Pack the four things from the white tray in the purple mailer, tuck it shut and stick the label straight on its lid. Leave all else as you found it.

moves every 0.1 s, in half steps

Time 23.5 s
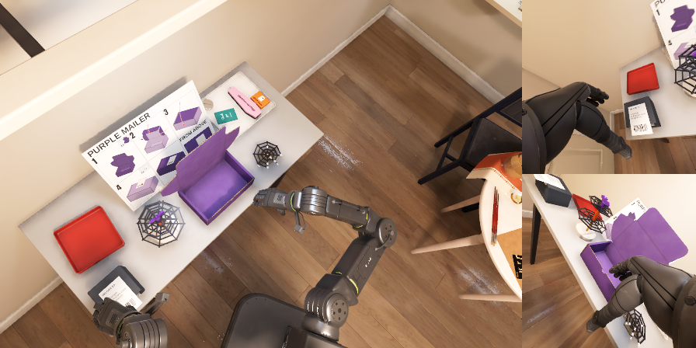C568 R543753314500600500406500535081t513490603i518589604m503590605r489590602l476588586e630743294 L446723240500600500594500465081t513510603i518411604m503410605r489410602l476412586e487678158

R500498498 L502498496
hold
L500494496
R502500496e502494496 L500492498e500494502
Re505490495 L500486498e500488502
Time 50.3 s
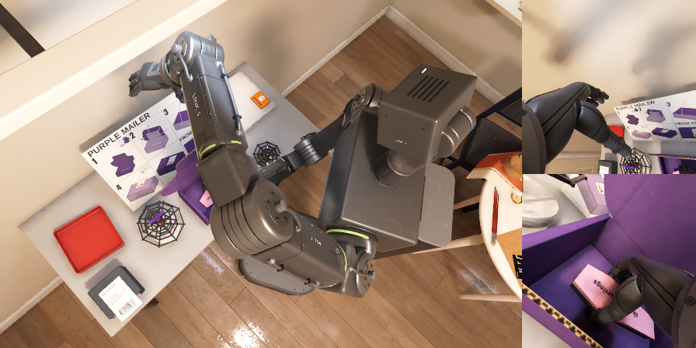C568 R495794336500600500424500564057t512502604i518571605m503570605r489569602l477567592e577739362 L465658354500600500596500471081t513510603i518411604m503410605r489410602l476412586e512613274

Rt500496500i500505500m500505500r500506500l500506500
Rt500491500i500511500m500512500r500514500l500514497
Rt500489499i500514500m500515500r500514500l500516495
Rt500493499r500511500
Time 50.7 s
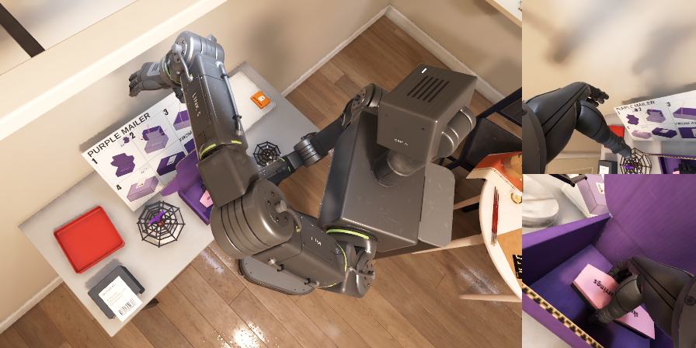C568 R495795336500600500424500564076t512493604i518583605m503581606r489581603l477581589e577739362 L465657354500600500596500471081t513510603i518411604m503410605r489410602l476412586e512613274

Rt500498500r500507499
hold
hold
hold
R502496498
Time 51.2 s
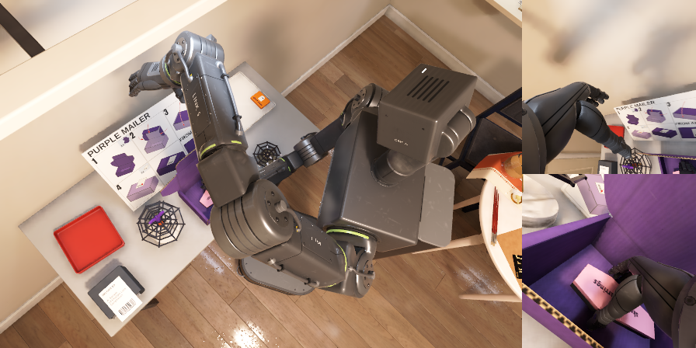C568 R495795336500600500424500564081t513491604i518587605m503587605r489588602l477585587e577739362 L465657354500600500596500471081t513510603i518411604m503410605r489410602l476412586e512613274

R502486498
R504472496502500502500
R505444495505500507500e520504480
R509418493509500509500e545508445
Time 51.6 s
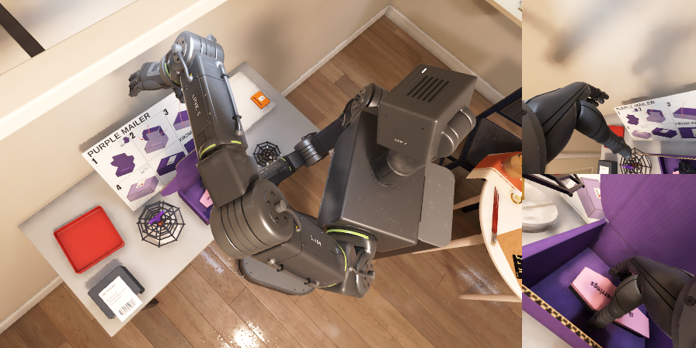C568 R495790336498600501423498564081t512491604i518587605m503587605r489588602l477585587e579740362 L465658354500600500596500471081t513510603i518411604m503410605r489410602l476412586e512613274

R520400502511498511500e569510428
R538396519511496511500e582508435
R561414546511494509500e593508477
R581442568509490507500e610504503
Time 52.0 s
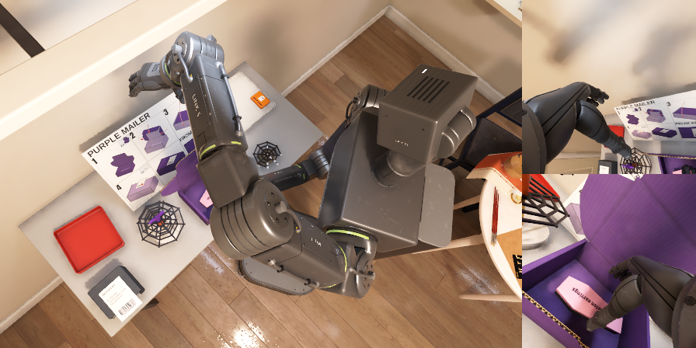C568 R500774338492600505422490562081t512491604i518587605m503588605r489588602l477585587e592741352 L465657353500600500596500471081t513510603i518411604m503410605r489410602l476412586e512613274

R595464584507488507500e624498521
R600476588507486505500e626492541
R602478591507486505500
R600482590507486505500
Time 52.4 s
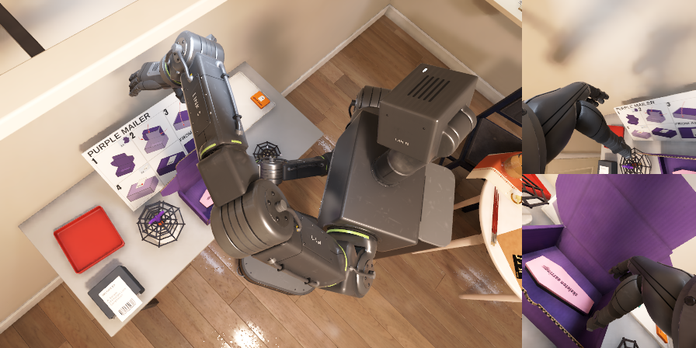C568 R516768353488599508418485556081t512491604i518587605m503588605r489588602l477585587e613740359 L465657354500600500596500471081t513510603i518411604m503410605r489410602l476412586e512613274

R593486596506488503500e613464570
R587494601504492502500e605456565
R576504608
R563512614502502500500
